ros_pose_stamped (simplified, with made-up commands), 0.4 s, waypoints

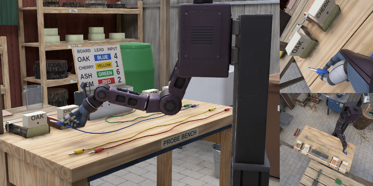R 592 -123 76, 75 58 -31, 17 -63 -75, 2, tips 12 30 104, 13 51 105, 6 38 53, -8 36 47, -18 35 43. Base. Camera -19 1269 478, 21 -96 -19, -98 -21 0
pose: {position: {x: 0.5919, y: -0.1228, z: 0.0756}, orientation: {x: -0.803, y: 0.106, z: -0.414, w: 0.415}}
gripper: {position: 0.0023}
thumb: {thumb_x: 0.0125, thumb_y: 0.0297, thumb_z: 0.1040}
index: {index_x: 0.0132, index_y: 0.0510, index_z: 0.1053}
middle: {middle_x: 0.0056, middle_y: 0.0382, middle_z: 0.0529}
ring: {ring_x: -0.0082, ring_y: 0.0356, ring_z: 0.0473}
little: {little_x: -0.0183, little_y: 0.0348, little_z: 0.0426}
base: {forward: 0.0000, left: 0.0000, turn_left: 0.000}

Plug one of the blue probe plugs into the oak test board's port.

pose: {position: {x: 0.6207, y: -0.1175, z: 0.0741}, orientation: {x: -0.712, y: 0.317, z: -0.419, w: 0.465}}
gripper: {position: 0.0003}
thumb: {thumb_x: 0.0139, thumb_y: 0.0408, thumb_z: 0.1003}
index: {index_x: 0.0153, index_y: 0.0394, index_z: 0.1015}
middle: {middle_x: 0.0056, middle_y: 0.0376, middle_z: 0.0536}
ring: {ring_x: -0.0083, ring_y: 0.0358, ring_z: 0.0470}
little: {little_x: -0.0179, little_y: 0.0344, little_z: 0.0434}
base: {forward: 0.0002, left: -0.0001, turn_left: 0.000}
